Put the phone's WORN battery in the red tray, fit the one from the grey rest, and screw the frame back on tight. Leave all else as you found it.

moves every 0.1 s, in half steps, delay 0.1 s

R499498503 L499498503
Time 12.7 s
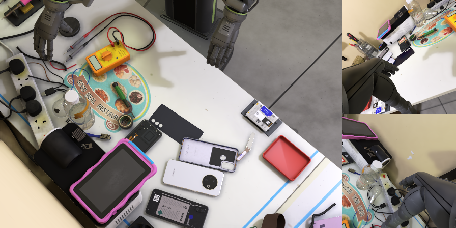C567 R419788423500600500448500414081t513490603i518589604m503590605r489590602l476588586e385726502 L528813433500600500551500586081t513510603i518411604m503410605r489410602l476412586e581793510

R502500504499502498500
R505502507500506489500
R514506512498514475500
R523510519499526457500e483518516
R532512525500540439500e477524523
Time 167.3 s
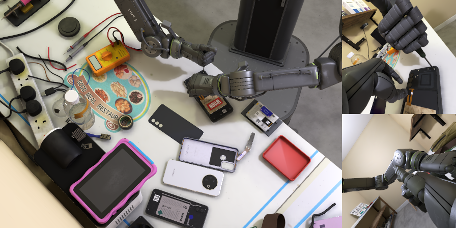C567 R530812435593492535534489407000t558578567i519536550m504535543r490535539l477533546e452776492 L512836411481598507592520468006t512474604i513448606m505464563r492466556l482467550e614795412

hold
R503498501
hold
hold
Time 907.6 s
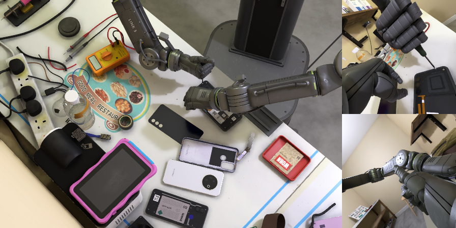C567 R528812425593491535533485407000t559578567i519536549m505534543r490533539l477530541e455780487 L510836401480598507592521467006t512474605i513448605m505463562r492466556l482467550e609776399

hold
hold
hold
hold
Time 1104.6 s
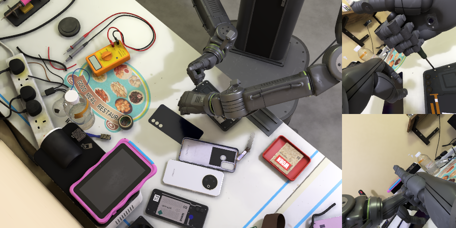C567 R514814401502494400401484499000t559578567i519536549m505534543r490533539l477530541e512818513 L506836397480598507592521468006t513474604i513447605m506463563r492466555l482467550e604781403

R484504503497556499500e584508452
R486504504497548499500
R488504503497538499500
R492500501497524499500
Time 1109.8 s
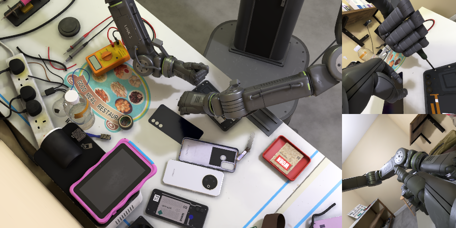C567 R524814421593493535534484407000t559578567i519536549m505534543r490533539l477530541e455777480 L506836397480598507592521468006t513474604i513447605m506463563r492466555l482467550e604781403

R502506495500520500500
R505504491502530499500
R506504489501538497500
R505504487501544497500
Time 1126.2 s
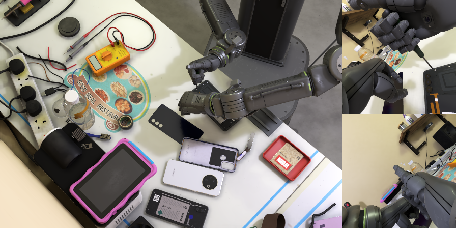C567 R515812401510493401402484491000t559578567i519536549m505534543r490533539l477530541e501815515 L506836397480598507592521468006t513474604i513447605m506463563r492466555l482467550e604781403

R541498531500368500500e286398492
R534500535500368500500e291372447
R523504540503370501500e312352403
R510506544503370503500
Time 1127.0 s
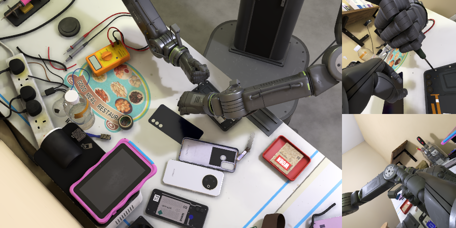C567 R526812416599490504502482402000t559578567i519536549m505534543r490533539l477530541e454778487 L506836397480598507592521468006t513474604i513447605m506463563r492466555l482467550e604781403

R493508520505448507500
hold
R502504506
hold
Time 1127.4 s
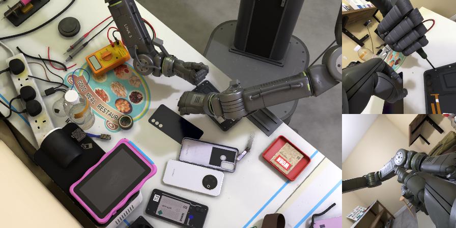C567 R524813421594493535533485407000t559578567i519536549m505534543r490533539l477530541e455776481 L506836397480598507592521468006t513474604i513447605m506463563r492466555l482467550e604781403

R503504501
hold
hold
hold
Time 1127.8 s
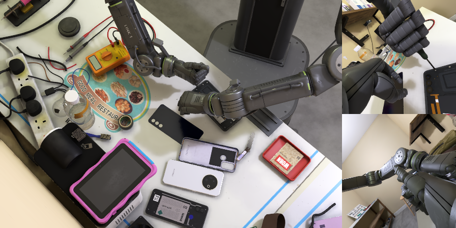C567 R524814421593493535534485407000t559578567i519536549m505534543r490533539l477530541e455776480 L506836397480598507592521468006t513474604i513447605m506463563r492466555l482467550e604781403

R500498500
R500494500
R502492499
R503492501
hold
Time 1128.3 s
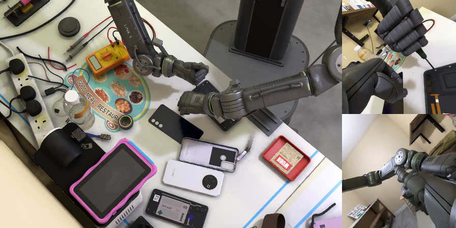C567 R524813420593493535534485407000t559578567i519536549m505534543r490533539l477530541e455776480 L506836397480598507592521468006t513474604i513447605m506463563r492466555l482467550e604781403

R503498501
hold
R503502501
R503502501
R503504501
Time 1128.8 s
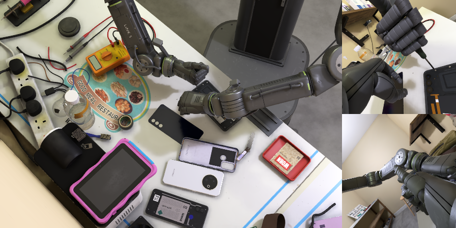C567 R524813420593493535534485407000t559578567i519536549m505534543r490533539l477530541e455776480 L506836397480598507592521468006t513474604i513447605m506463563r492466555l482467550e604781403

R503504501
R503504501
hold
hold
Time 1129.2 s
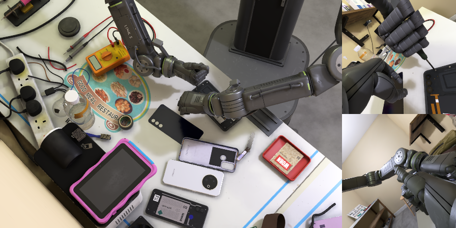C567 R524814420593493535534485407000t559578567i519536549m505534543r490533539l477530541e455776480 L506836397480598507592521468006t513474604i513447605m506463563r492466555l482467550e604781403

R500504500
R498506501500502500500
R499506498500510500500
R502506495500518500500
R503506492502530499500
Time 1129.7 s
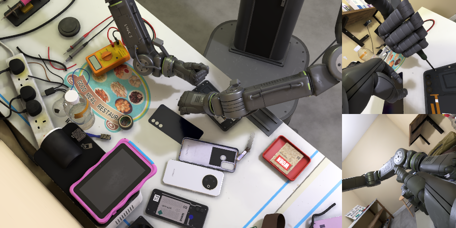C567 R524814420595494531530484406000t559578567i519536549m505534544r490533539l477530541e455777481 L506836397480598507592521468006t513474604i513447605m506463563r492466555l482467550e604781403

R506506489501538497500
R505506487501544497500
R505506487501546497500
R503506486501548497500
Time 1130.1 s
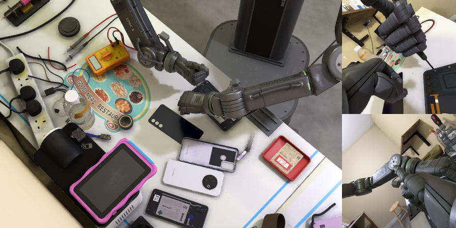C567 R525814417600494508507484402000t559578567i519536549m505534544r490533539l477530541e454779489 L506836397480598507592521468006t513474604i513447605m506463563r492466555l482467550e604781403

R503506486501548497500
R500506485501548497500
R500504485501548497500
R498504486501548497500
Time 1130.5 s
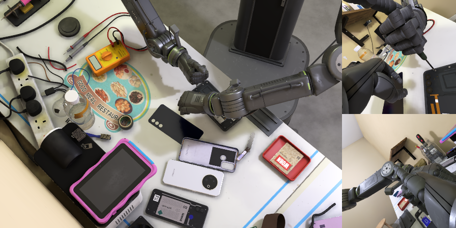C567 R525814413598494480479484404000t559578567i519536549m505534544r490533539l477530541e456784498 L506836397480598507592521468006t513474604i513447605m506463563r492466555l482467550e604781403

R498504486501548497500
R496506486499548498500e541552550
R496506486499550498500e552558552
R495504487499554498500e566566555
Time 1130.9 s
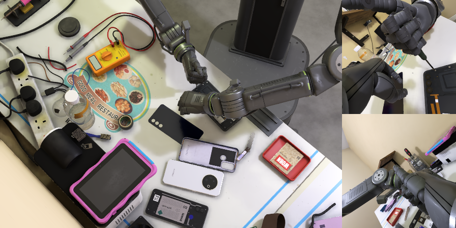C567 R524814409588494453453484413000t559578567i519536549m505534544r490533539l477530541e462792507 L506836397480598507592521468006t513474604i513447605m506463563r492466555l482467550e604781403

R494504485501558497500e582572557
R489504485499560498500
R489504485499564498500
R486504486499566498500
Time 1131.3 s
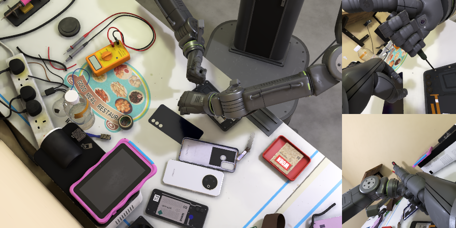C567 R522814406568494427427483434000t559578567i519536549m505534543r490533539l477530541e477804516 L506836397480598507592521468006t513474604i513447605m506463563r492466555l482467550e604781403

R484504487501566497500
R482506488501566497500
R483506490501566497500
R482506493499566498500
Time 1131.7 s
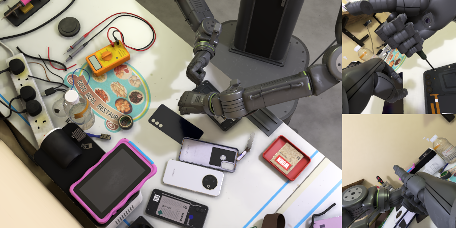C567 R518814403535494407407484466000t559578567i519536549m505534543r490533539l477530541e496813518 L506836397480598507592521468006t513474604i513447605m506463563r492466555l482467550e604781403

R481506495499566498500e605530471
R481504497499566498500e584522458
R480504500499566498500e573516448
R480504500497562499500e578512448
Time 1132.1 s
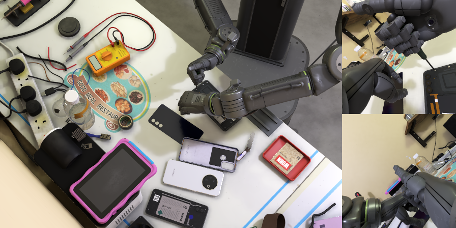C567 R513814401498494400401484503000t559578567i519536549m505534544r490533539l477530541e512818513 L506836397480598507592521468006t513474604i513447605m506463563r492466555l482467550e604781403

R483504501497556499500e584508452
R486504504497548499500
R491504504497538499500
R493500503497524499500
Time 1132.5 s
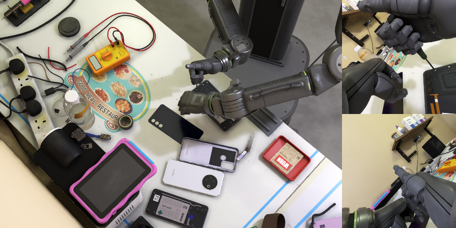C567 R509814402469494405407484532000t559578567i519536549m505534544r490533539l477530541e524819506 L506836397480598507592521468006t513474604i513447605m506463563r492466555l482467550e604781403

R496496502
R498492501
R501488502
R501490502
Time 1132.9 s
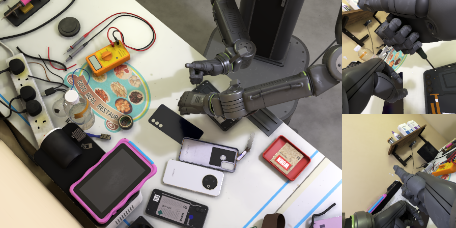C567 R509813401464494407408484537000t559578567i519536549m505534543r490533539l477530541e526818504 L506836397480598507592521468006t513474604i513447605m506463563r492466555l482467550e604781403

hold
hold
hold
R513496501500458500500
R529494501500416500500e373492569
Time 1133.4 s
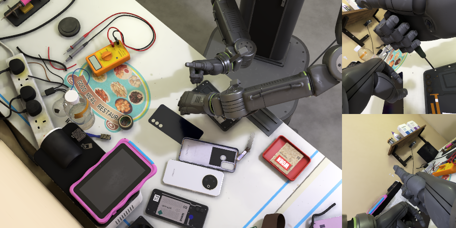C567 R509812401465493407408485536000t559578567i519536549m505534543r490533539l477530541e524819506 L506836397480598507592521468006t513474604i513447605m506463563r492466555l482467550e604781403

R541496509500384500500e315474580
R544498516500372500500
R543498525500368500500
R541498531500368500500
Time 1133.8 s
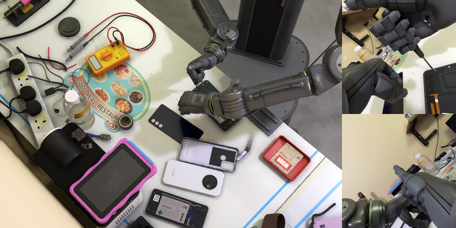C567 R517812402528492404405484473000t559578567i519536549m505534543r490533539l477530541e492812517 L506836397480598507592521468006t513474604i513447605m506463563r492466555l482467550e604781403

R534500535501368502500
R525504539503370501500
R510508544503370503500
R499508548504370505500
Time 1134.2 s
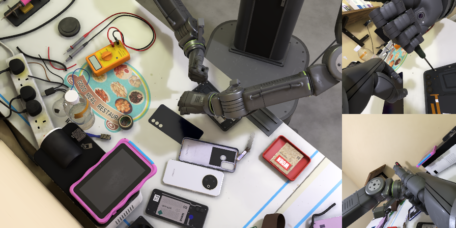C567 R526811409587490451450483415000t559578567i519536549m505534543r490533539l477530541e461791504 L506836397480598507592521468006t513474604i513447605m506463563r492466555l482467550e604781403

R490508550502368506500
R486510549505372507500
R487510536505406507500
R493508520
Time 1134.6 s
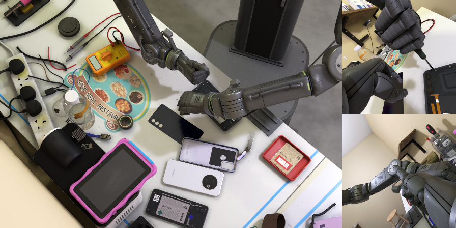C567 R525812419597491521520483403000t559578567i519536549m505534543r490533539l477530541e454777483 L506836397480598507592521468006t513474604i513447605m506463563r492466555l482467550e604781403

R499504509
R502502506499494503500
R503502503
R503504501
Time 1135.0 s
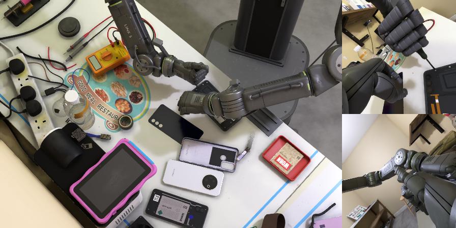C567 R524813421594493535533484407000t559578567i519536549m505534543r490533539l477530541e455777481 L506836397480598507592521468006t513474604i513447605m506463563r492466555l482467550e604781403

hold
hold
hold
R500504500
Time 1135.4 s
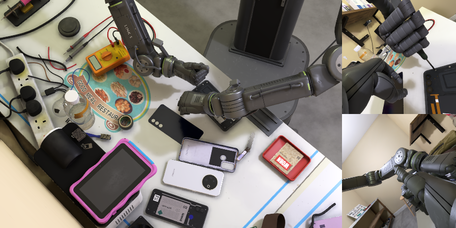C567 R524814421593494535534484407000t559578567i519536549m505534543r490533539l477530541e455777480 L506836397480598507592521468006t513474604i513447605m506463563r492466555l482467550e604781403

R500506500
R501506497500510500500
R502506495502520499500
R503504492502530499500
R504504490501538497500
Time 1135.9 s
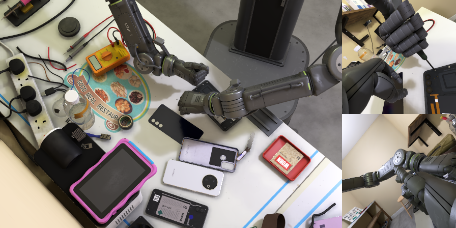C567 R524814420596494527525484405000t559578567i519536549m505534544r490533539l477530541e454777483 L506836397480598507592521468006t513474604i513447605m506463563r492466555l482467550e604781403

R505504487501544497500
R505504485501548497500
R503504486501548497500
R503504486501548497500
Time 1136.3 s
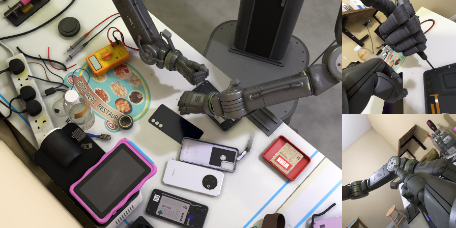C567 R525814416600494501500484401000t559578567i519536549m505534544r490533539l477530541e454780492 L506836397480598507592521468006t513474604i513447605m506463563r492466555l482467550e604781403

R502504484501548497500e512530545
R500504485502548499500
R500504485502548499500
R498504486501548497500
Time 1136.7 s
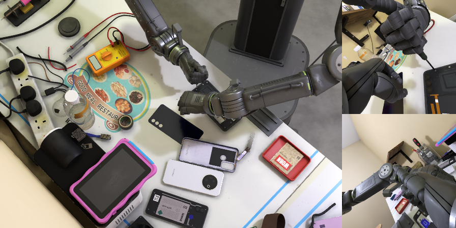C567 R525814412596494473472484405000t559578567i519536549m505534544r490533539l477530541e456785500 L506836397480598507592521468006t513474604i513447605m506463563r492466555l482467550e604781403

R496504486499548498500
R496504484499550498500
R494504485499554498500
R494504485499558498500
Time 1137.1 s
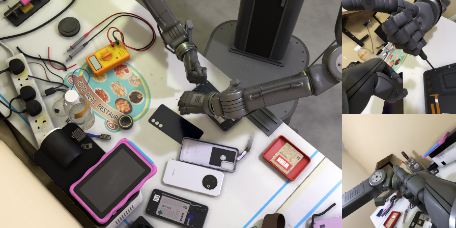C567 R524814409584494447446484417000t559578567i519536549m505534543r490533539l477530541e465795509 L506836397480598507592521468006t513474604i513447605m506463563r492466555l482467550e604781403

R489504485499562498500
R488504486499564498500
R485504485501566497500e611564532
R484504487501566497500e612556518
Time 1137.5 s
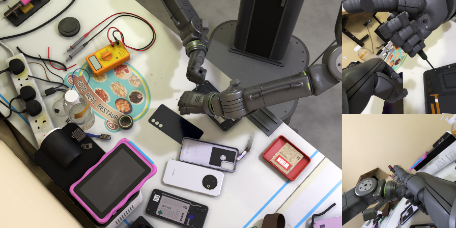C567 R521814405560494420421484442000t559578567i519536549m505534543r490533539l477530541e482807517 L506836397480598507592521468006t513474604i513447605m506463563r492466555l482467550e604781403

R482504488501566497500
R481504491499566498500
R482504493499566498500
R481504495499566498500
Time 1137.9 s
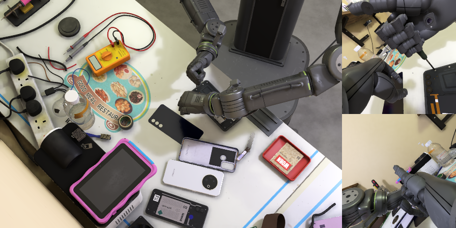C567 R517814402526494404404484475000t559578567i519536549m505534543r490533539l477530541e501815518 L506836397480598507592521468006t513474604i513447605m506463563r492466555l482467550e604781403

R480504498499566498500e587522459
R480504498499566498500e574516449
R480504500499562498500e578512448
R483504501500556500500e582508453
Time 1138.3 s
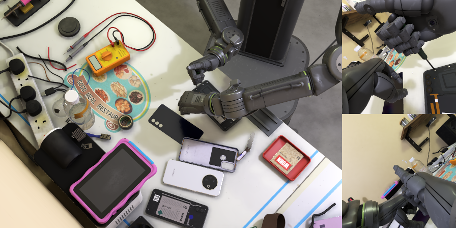C567 R512814401488494401402484512000t559578567i519536549m505534543r490533539l477530541e515818510 L506836397480598507592521468006t513474604i513447605m506463563r492466555l482467550e604781403

R486504504500548500500
R489504505499538498500
R493500503497524499500
R494494502
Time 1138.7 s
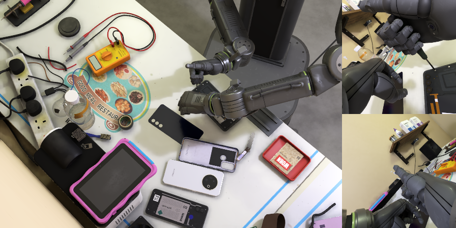C567 R509814402466494406408484535000t559578567i519536549m505534543r490533539l477530541e525818505 L506836397480598507592521468006t513474604i513447605m506463563r492466555l482467550e604781403

R498490501
R499488503
R501490502
hold
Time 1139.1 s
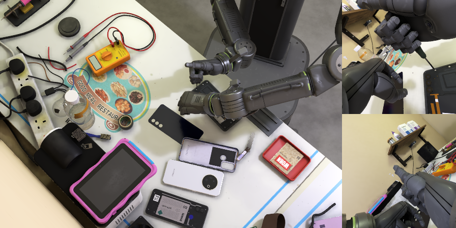C567 R509813402464494407408484537000t559578567i519536549m505534543r490533539l477530541e526818504 L506836397480598507592521468006t513474604i513447605m506463563r492466555l482467550e604781403

hold
hold
R513498501500458500500
R529496501500416500500e374492568
R541496509500384500500e316474579
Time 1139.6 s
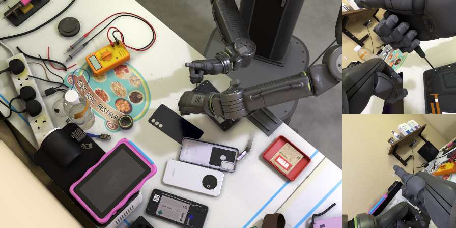C567 R510812401475494403405484526000t559578567i519536549m505534543r490533539l477530541e518818509 L506836397480598507592521468006t513474604i513447605m506463563r492466555l482467550e604781403

R544496516500372500500
R542498523500368500500
R541498531500368500500
R534500535501368502500
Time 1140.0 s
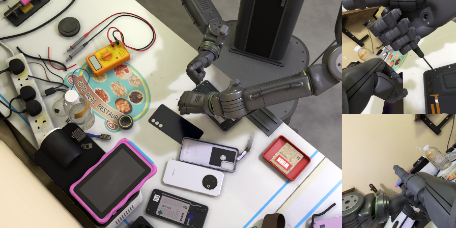C567 R520811403547492412412484455000t559578567i519536549m505534543r490533539l477530541e483808517 L506836397480598507592521468006t513474604i513447605m506463563r492466555l482467550e604781403

R526504541501370502500
R510508544503370503500
R498508546504370505500
R489508550505368507500
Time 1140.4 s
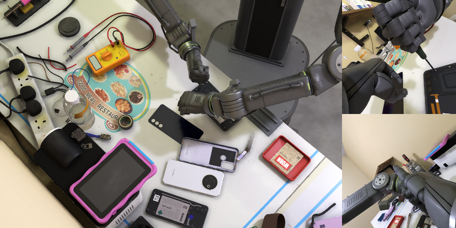C567 R526811411594490468467482407000t559578567i519536549m505534543r490533539l477530541e457785498 L506836397480598507592521468006t513474604i513447605m506463563r492466555l482467550e604781403

R486508549505372507500
R487510536505408507500
R493508520502448506500
hold
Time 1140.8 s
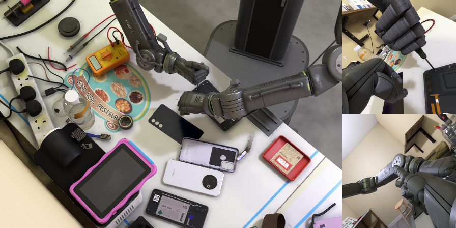C567 R524813420595492530529484406000t559578567i519536549m505534543r490533539l477530541e455777482 L506836397480598507592521468006t513474604i513447605m506463563r492466555l482467550e604781403

R502502504
R503504501
R503504501
R503502501501500502500
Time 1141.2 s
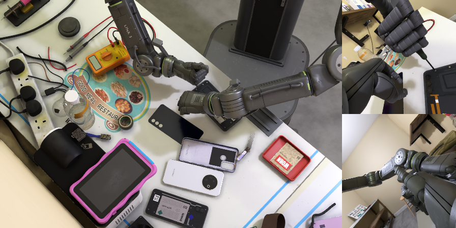C567 R524814421593493535534484407000t559578567i519536549m505534543r490533539l477530541e455777480 L506836397480598507592521468006t513474604i513447605m506463563r492466555l482467550e604781403

hold
hold
hold
R501498502
R501494502
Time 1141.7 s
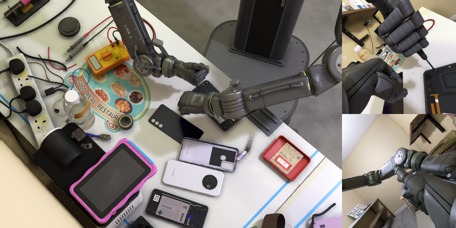C567 R524814421593494535534484407000t559578567i519536549m505534543r490533539l477530541e455777480 L506836397480598507592521468006t513474604i513447605m506463563r492466555l482467550e604781403

R501492502
hold
hold
hold
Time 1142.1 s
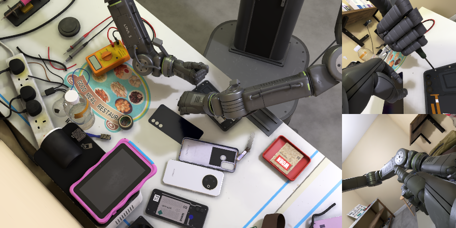C567 R524813421593493535534485407000t559578567i519536549m505534543r490533539l477530541e455776481 L506836397480598507592521468006t513474604i513447605m506463563r492466555l482467550e604781403

hold
R503500501
R503502501
R503504501
R503504501
R503504501
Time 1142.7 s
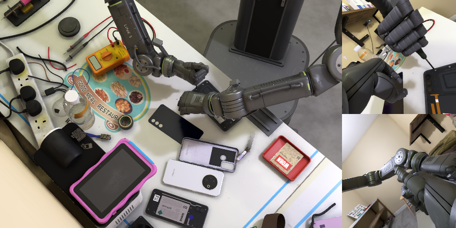C567 R524814421593493535534485407000t559578567i519536549m505534543r490533539l477530541e455777481 L506836397480598507592521468006t513474604i513447605m506463563r492466555l482467550e604781403

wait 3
R501502502
R501504502
R501506502
R502506499500510500500
